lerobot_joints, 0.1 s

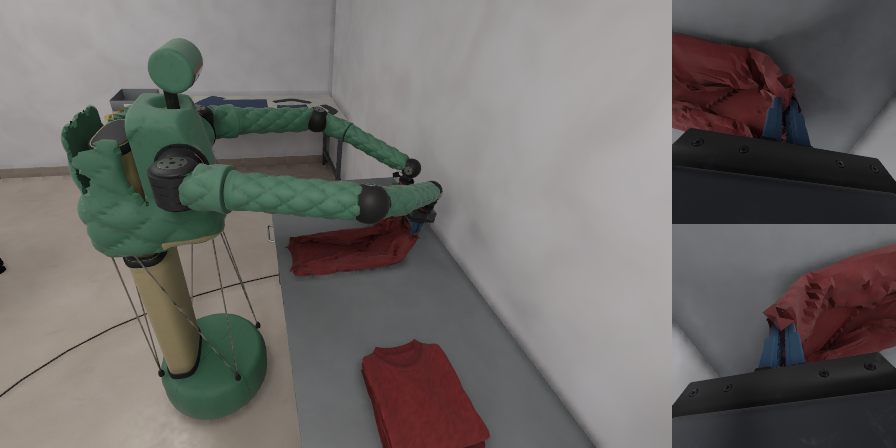R joints 91 19 -112 64 106 -77 -48, 946 -92 943, -15 0 -99, -99 0 15, 5. L joints 86 22 -102 65 98 -82 -48, 947 113 944, -15 0 -99, 99 0 -15, 7. Torso joints 777. Base. Camera 317 -1151 1814, 21 79 -58, 98 -21 5
{"right_j1.pos": 90.6, "right_j2.pos": 19.4, "right_j3.pos": -111.6, "right_j4.pos": 64.3, "right_j5.pos": 105.8, "right_j6.pos": -77.0, "right_j7.pos": -48.5, "right_grip.pos": 5, "left_j1.pos": 85.9, "left_j2.pos": 22.4, "left_j3.pos": -102.2, "left_j4.pos": 65.1, "left_j5.pos": 97.7, "left_j6.pos": -81.9, "left_j7.pos": -48.3, "left_grip.pos": 6, "t1.pos": 777.0, "forward.pos": 0.0, "left.pos": 0.0, "turn_left.pos": 0.0}

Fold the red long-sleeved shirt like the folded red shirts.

{"right_j1.pos": 92.9, "right_j2.pos": 22.4, "right_j3.pos": -111.1, "right_j4.pos": 71.3, "right_j5.pos": 104.6, "right_j6.pos": -76.8, "right_j7.pos": -44.5, "right_grip.pos": 0, "left_j1.pos": 87.7, "left_j2.pos": 25.3, "left_j3.pos": -101.6, "left_j4.pos": 71.9, "left_j5.pos": 96.9, "left_j6.pos": -82.3, "left_j7.pos": -44.4, "left_grip.pos": 5, "t1.pos": 777.2, "forward.pos": 0.0, "left.pos": -0.1, "turn_left.pos": 0.0}
